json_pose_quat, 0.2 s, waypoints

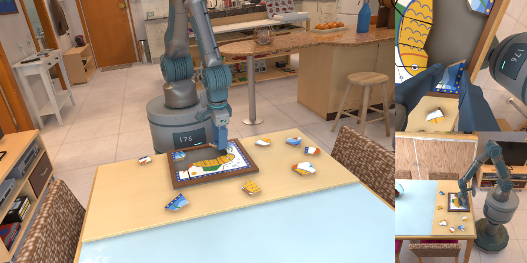R 398 78 806, -23 0 -97, -97 -3 23, 35. Base. Camera 1309 -118 1295, -89 12 -43, 19 98 -11
{"arm": {"position": [0.398, 0.078, 0.806], "rotation": [0.081, 0.715, -0.690, -0.081], "gripper": 0.035}, "base": [0.000, 0.000, 0.000]}

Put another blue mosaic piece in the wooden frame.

{"arm": {"position": [0.383, 0.071, 0.803], "rotation": [0.083, 0.702, -0.702, -0.085], "gripper": 0.032}}
